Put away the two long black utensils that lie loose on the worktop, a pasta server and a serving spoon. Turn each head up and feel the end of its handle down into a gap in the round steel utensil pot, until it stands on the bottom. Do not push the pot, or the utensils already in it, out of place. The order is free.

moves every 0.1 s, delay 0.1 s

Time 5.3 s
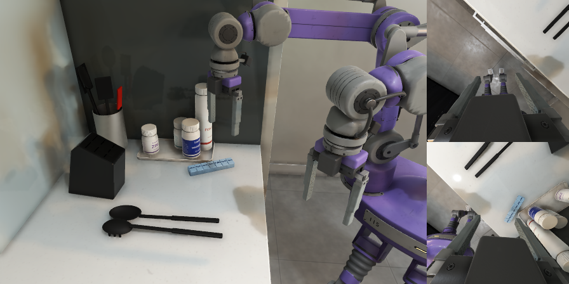C532 R508604439500600500435500576080e610545458 L557611371500600500435500576080e660548390

hold
R500496500 L500496500
R499488499e500489499 L499488499e500489499
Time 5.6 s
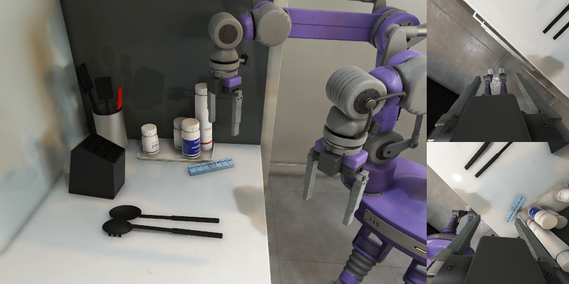C532 R508603439500600500435500576080e610545458 L557611371500600500435500576080e660548390

R498479498e500478499 L498479498e500477498
R497475497499500501500e501471498 L497474498499500501500e501470498
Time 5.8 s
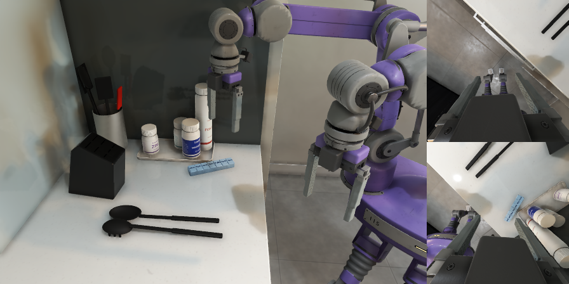C532 R508598440500600500435500576080e609541458 L557606371500600500435500576080e659543389

R498479498e502473498 L497479498e502472498
R501483501e502476498 L501483501e501474498
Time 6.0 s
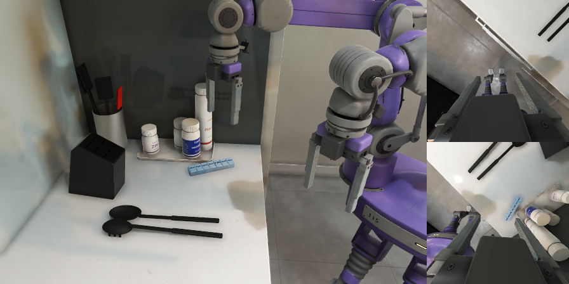C532 R507593439499600499435500576080e610535457 L556601370499600499435500576080e660537389

R503491503501500499500e501481498 L504491503501500499500e501480498
R503499502 L503500502
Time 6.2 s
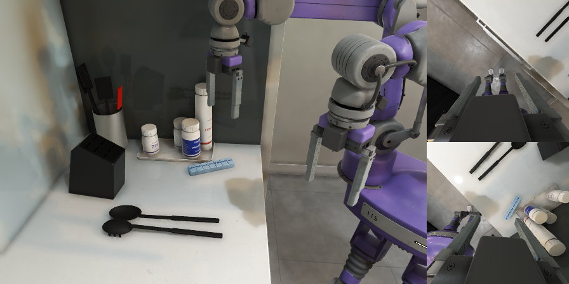C532 R507591439499600499435500576080e611533457 L557598370499600499435500576080e660534389

R501503501 L501503501501500499500
L502501502
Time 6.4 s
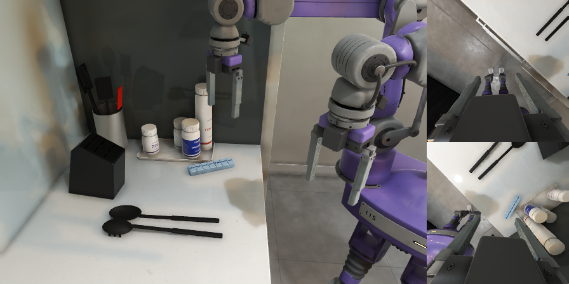C532 R507592439500600500435500576080e611530457 L557599370500600500435500576080e660531388

hold
hold
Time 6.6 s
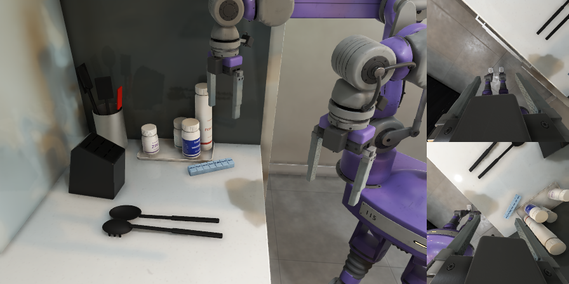C532 R508592440500600500435500576080e611530457 L558599371500600500435500576080e660532388

R494504493500502499460
R489509488501505499460
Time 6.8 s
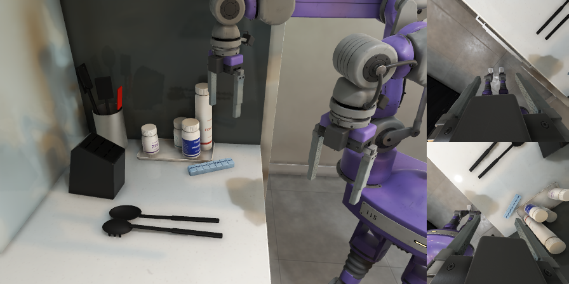C532 R508591439500600500435500576080e611531457 L557599371500600500435500576080e660532388

R482517481501509499460
R476523475500513498460
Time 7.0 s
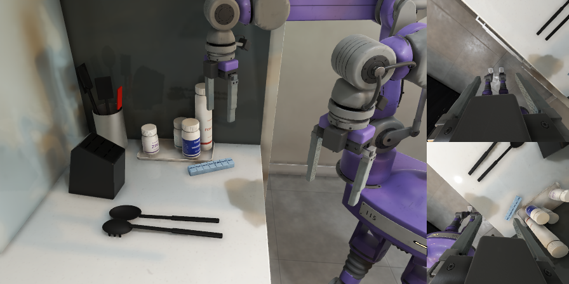C532 R505594436501600501439500579064e608531456 L557599371500600500435500576080e660532388

R470528469500515497500
R468529467501516497500
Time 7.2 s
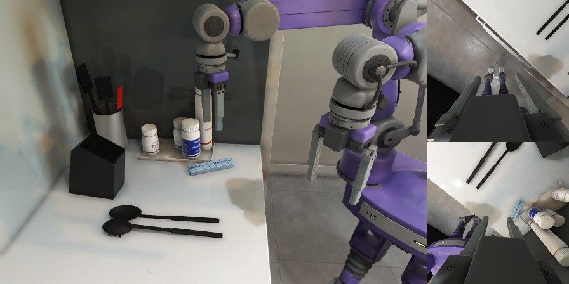C532 R500600431503600501448501585036e601532454 L558599371500600500435500576080e660532388

R468530466501516498500
R469530467501516498500
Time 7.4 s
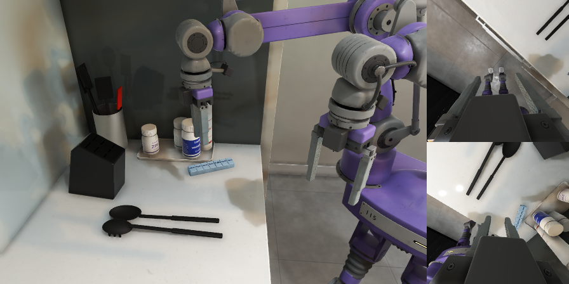C532 R491608421505600501461501592032e587537450 L557599371500600500435500576080e660532388

R469529467500516498500
R469529467500516498500
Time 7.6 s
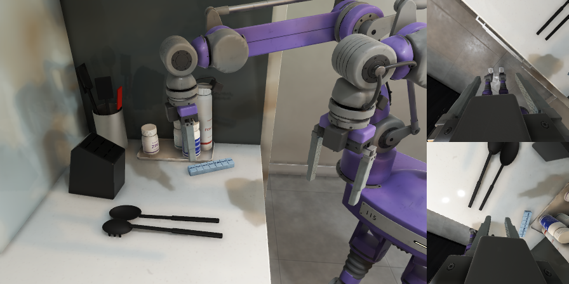C532 R484614414507600501472501596032e578543446 L557599371500600500435500576080e660532388

R468530467501516498500
R469530466501516498500
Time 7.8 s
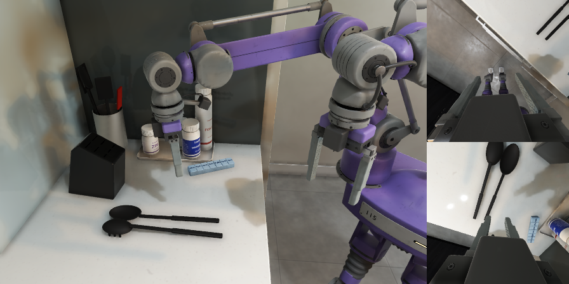C532 R479619409509600501481501598032e574546444 L557599371500600500435500576080e660532388

R470528468500515498500
R473526471500514498500
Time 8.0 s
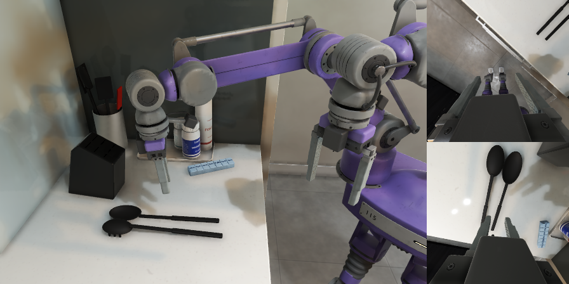C532 R472626402511599501493500600032e565554439 L557599371500600500435500576080e660532388

R479520478500511498500
R487512486500507499500
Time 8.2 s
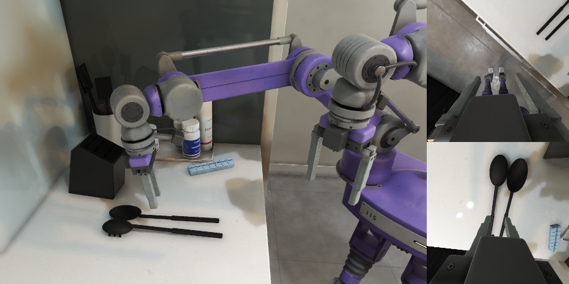C532 R467631396513599500503500600032e557564435 L557599371500600500435500576080e660532388

R494505494
hold
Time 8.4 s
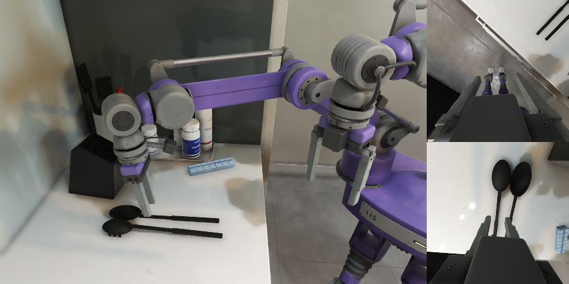C532 R464633393513599499507500600032e553570433 L557599371500600500435500576080e660532388

hold
hold
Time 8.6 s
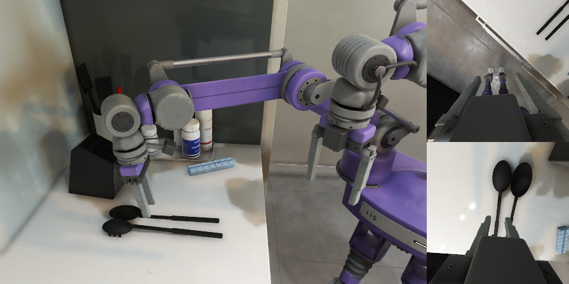C532 R464633393513599499507500600032e553571433 L557599371500600500435500576080e660532388

R495508500
R491517501
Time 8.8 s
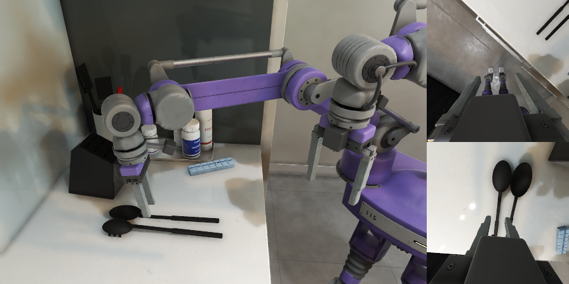C532 R464634393513599499507500600032e552572433 L557599371500600500435500576080e660532388

R486525502
R483529502500501500500
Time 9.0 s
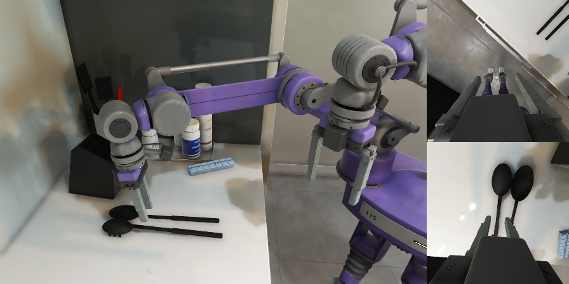C532 R461640394513599499507500600032e550576433 L557599371500600500435500576080e660532388

R484526502
R487520501
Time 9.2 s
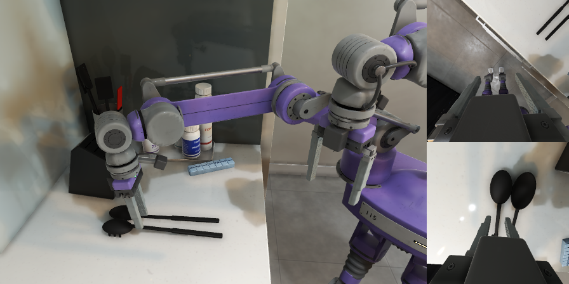C532 R457646394513599499508500600032e546583432 L557599371500600500435500576080e660532388

R491513501
R495508500
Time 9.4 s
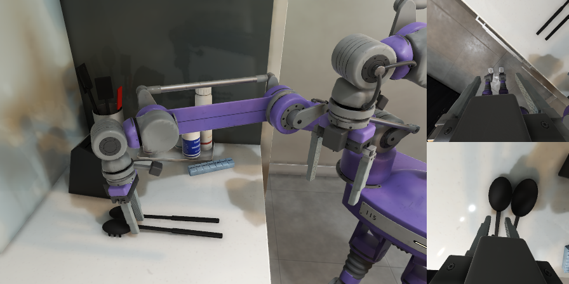C532 R456648394513599499508500600032e545586432 L557599371500600500435500576080e660532388

R498503500
hold
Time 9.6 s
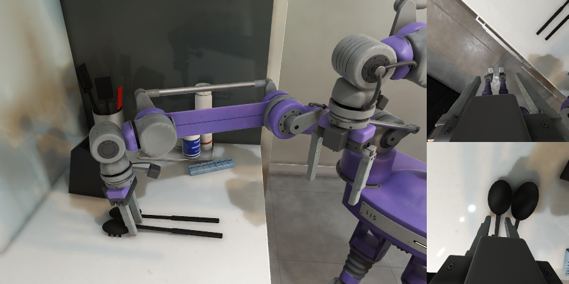C532 R455650394513599499508500600032e544590432 L557599371500600500435500576080e660532388

hold
R500500500500500500468
hold
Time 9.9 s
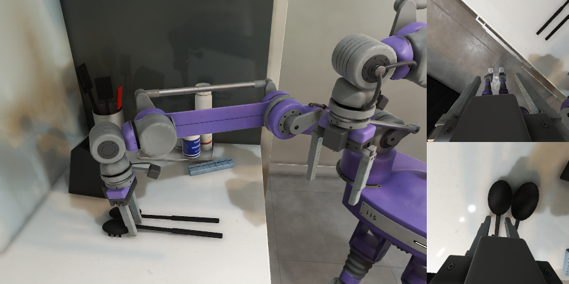C532 R455650394513599499508500600032e544590432 L557599371500600500435500576080e660532388

hold
hold
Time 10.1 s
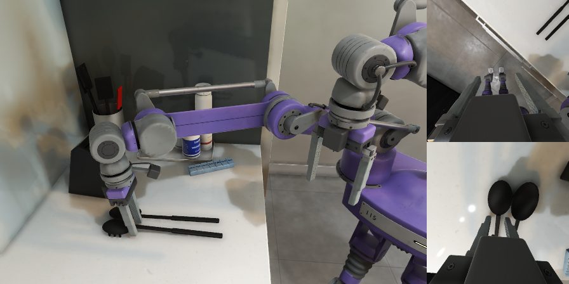C532 R455650394513599499508500600016e544590432 L557599371500600500435500576080e660532388

hold
hold
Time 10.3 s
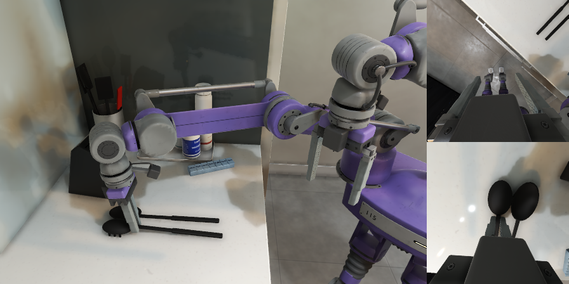C532 R455650394513599499508500600009e544590432 L557599371500600500435500576080e660532388

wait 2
R502496500
R505491500
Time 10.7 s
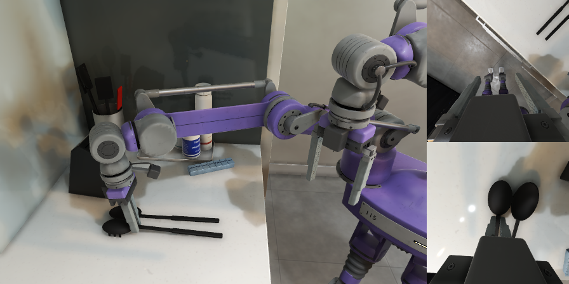C532 R455650394513599499508500600009e544589432 L557599371500600500435500576080e660532388

R509482501500500501500
R510474505500500503500
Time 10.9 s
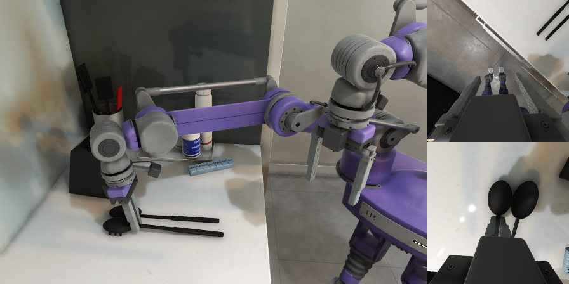C532 R456647394513599499508500600009e546583432 L557599371500600500435500576080e660532388

R506466516501499509500
R499460527502499514500
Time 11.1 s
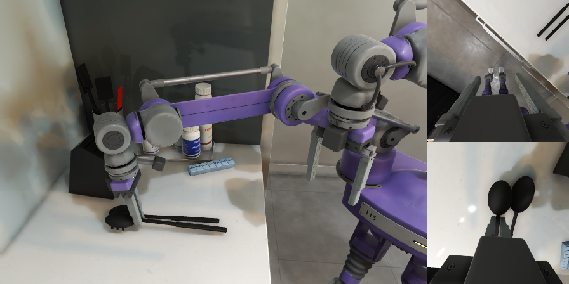C532 R458643395511599499508500600009e548579433 L557599371500600500435500576080e660532388

R496458532502499517500
R494458533501498517500
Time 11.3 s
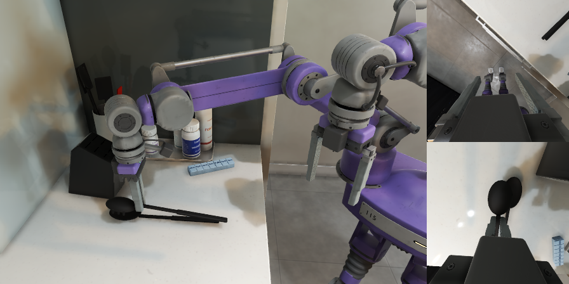C532 R458634401501600500507499600009e555566436 L557599371500600500435500576080e660532388

R493459534502498517500
R492459535502499516500
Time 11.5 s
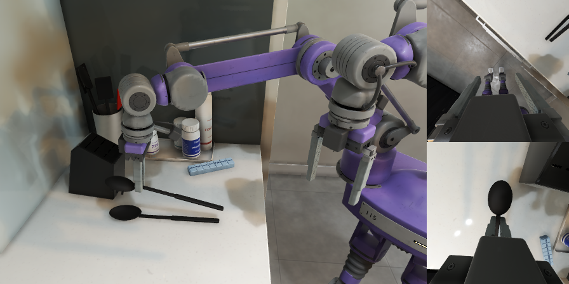C532 R457625408488599501506500600009e563556440 L557599371500600500435500576080e660532388

R491460536502500516500
R490461536502500515500
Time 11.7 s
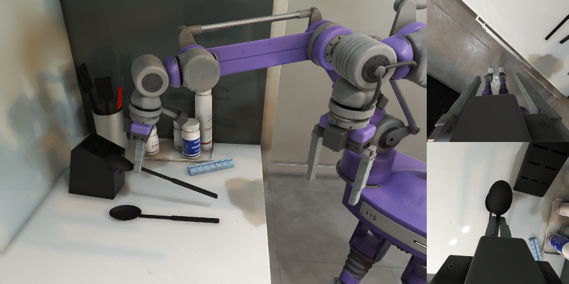C532 R455616415476597503505499600009e570549444 L557599371500600500435500576080e660532388

R489462537502501514500
R488462537502501514500
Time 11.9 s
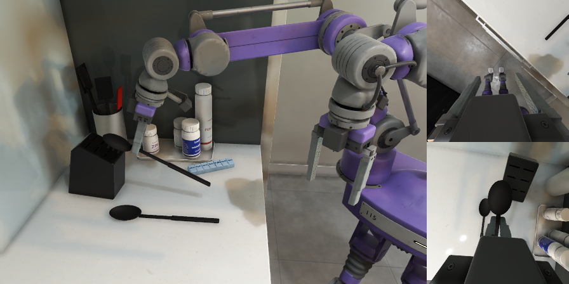C532 R452606425462593504505498600009e578542449 L557599371500600500435500576080e660532388

R487463538502501514500
R487463538502501513500
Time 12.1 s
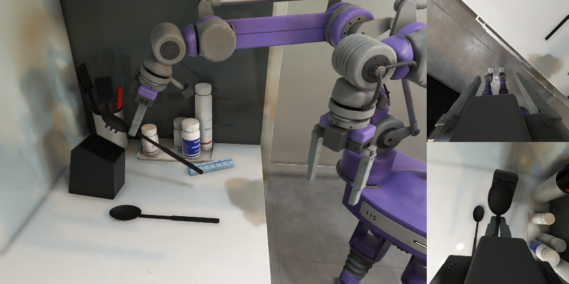C532 R450598433453588506506497600009e582540451 L557599371500600500435500576080e660532388

R488465537502501512500
R489468533502501511500
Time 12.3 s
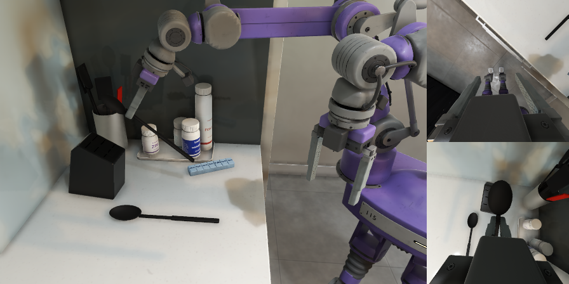C532 R447592439447585507507496600009e583539453 L557599371500600500435500576080e660532388

R492477525501501509500
R495485516501501506500
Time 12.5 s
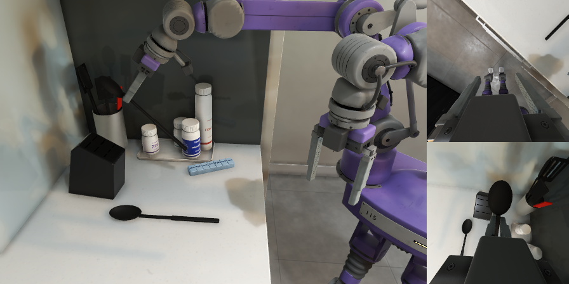C532 R445585447440580508508496600009e586537454 L557599371500600500435500576080e660532388

R497493507
hold
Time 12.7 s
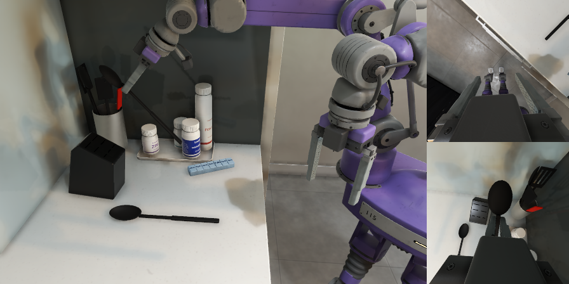C532 R444581451436576509509495599009e587537455 L557599371500600500435500576080e660532388

hold
hold
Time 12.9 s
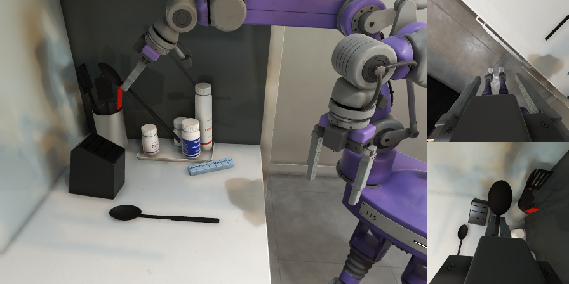C532 R444581451436576509509495599009e587537455 L557599371500600500435500576080e660532388

R499495505500500502500
R497489512500500505500
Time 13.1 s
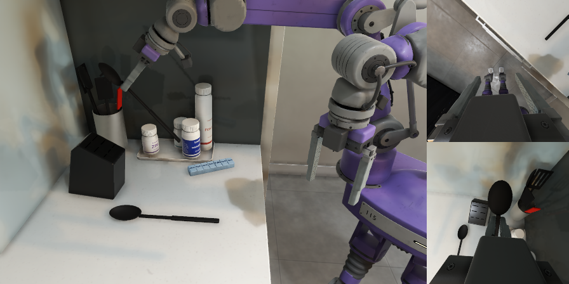C532 R444581451436576509509495599009e587537455 L557599371500600500435500576080e660532388

R493480524501501509500
R490473533502501512500
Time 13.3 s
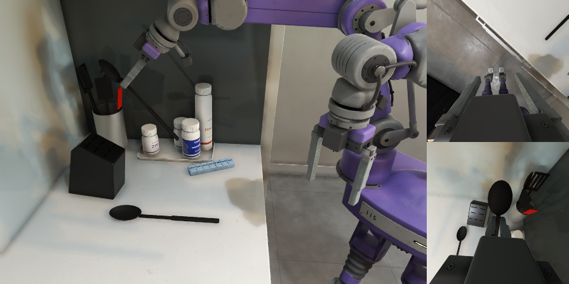C532 R443578454434574509509496599009e588536456 L557599371500600500435500576080e660532388

R489468539502501514500
R488465541502501515500
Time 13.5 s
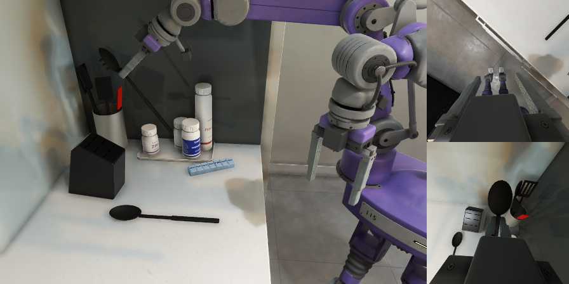C532 R441573460428568511510495599009e590536457 L557599371500600500435500576080e660532388

R488465541503501516500
R488466539503501515500
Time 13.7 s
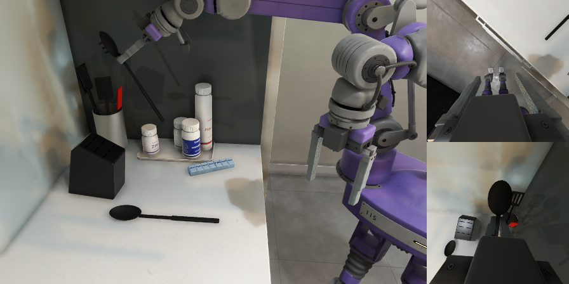C532 R438565469421560512512495599009e591535459 L557599371500600500435500576080e660532388

R487467536502501514500
R484467532502501512500
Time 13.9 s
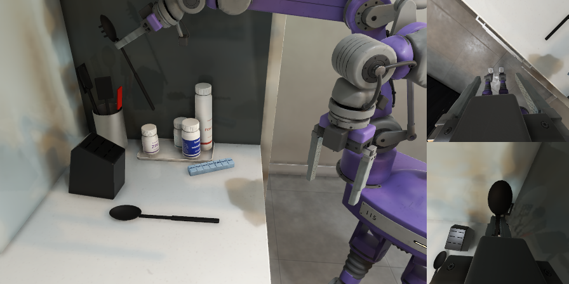C532 R436558478415550514513494599009e592535460 L557599371500600500435500576080e660532388

R478470522501500507500
R471473512500500503500
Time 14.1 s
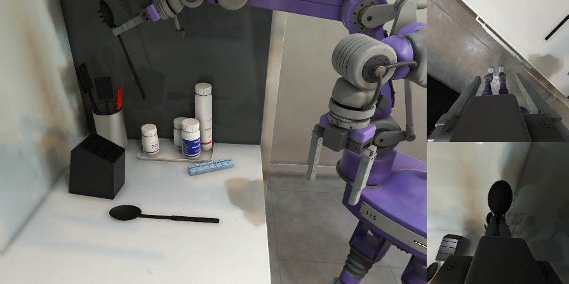C532 R431549486410541515514494599009e588536462 L557599371500600500435500576080e660532388

R466476507
R465482506501500502500
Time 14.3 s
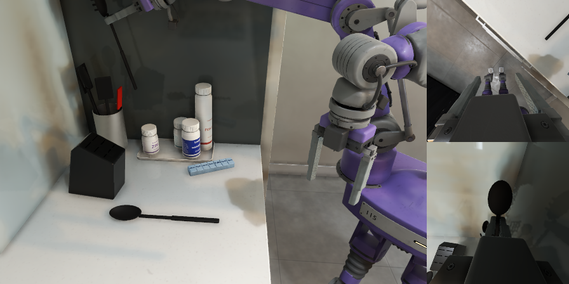C532 R425543488410540515514495599009e578541464 L557599371500600500435500576080e660532388

R468497504500500502500
R473513503500500503500
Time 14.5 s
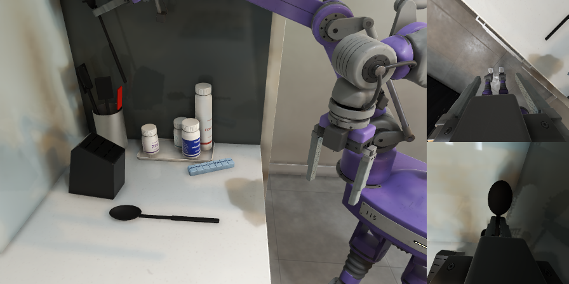C532 R417541489409539515514494599009e569547466 L557599371500600500435500576080e660532388

R482524501
R491531499500500502500
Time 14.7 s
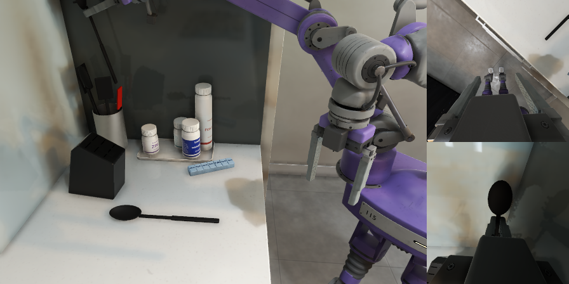C532 R413543490409538515514495599009e567549466 L557599371500600500435500576080e660532388

R496534499
R498535499
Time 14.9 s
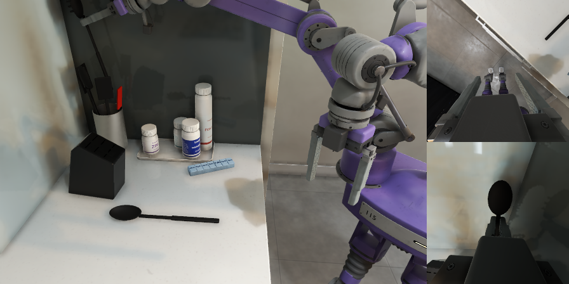C532 R410550490408536515514495599009e568548466 L557599371500600500435500576080e660532388

R498535500499500500500
R497534501
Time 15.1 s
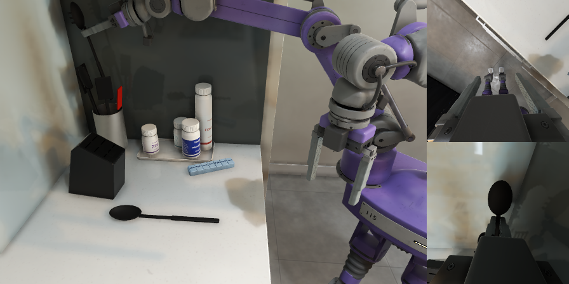C532 R410559490408536515514495599009e570546465 L557599371500600500435500576080e660532388

R497534502499500501500
R498535502499500501500
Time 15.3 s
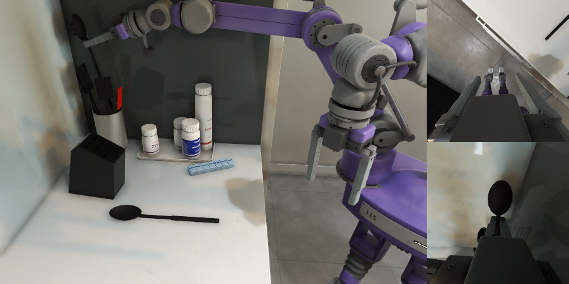C532 R409565490408535515514496599009e570546465 L557599371500600500435500576080e660532388

R498535503499501501500
R498534503498501501500
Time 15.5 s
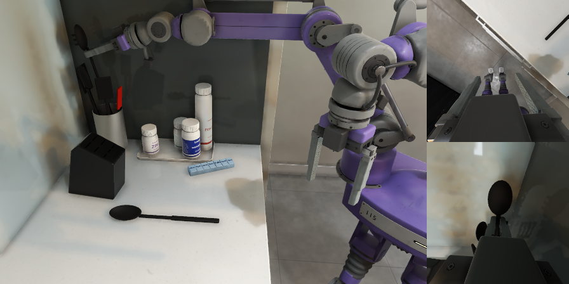C532 R409574490407534515515497599009e569547466 L557599371500600500435500576080e660532388

R498533502
R498532503499500501500
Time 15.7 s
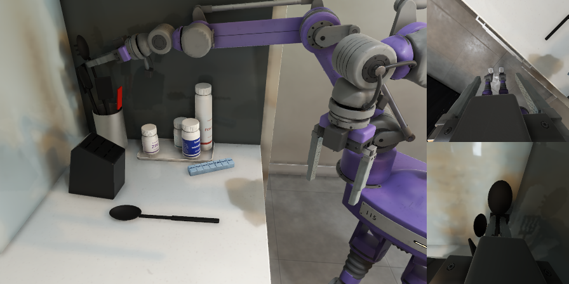C532 R408582491407533515515498599009e568548466 L557599371500600500435500576080e660532388

R498529503499500502500
R499525502
